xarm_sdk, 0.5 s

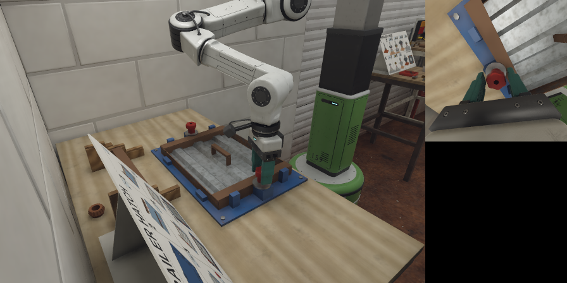R 676 272 76, 1 -1 -100, -32 -95 0, 49. Base. Camera 1095 696 493, -47 -74 -48, -83 55 -4
arm.set_servo_cartesian([675.7, 272.5, 76.0, 179.8, -0.6, -18.8])
arm.set_gripper_position(446)
base.move(0.0, 0.0, 0.0)

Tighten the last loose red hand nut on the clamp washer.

arm.set_servo_cartesian([675.5, 272.3, 76.0, 179.8, -0.6, 41.2])
base.move(-0.1, 0.0, 0.0)
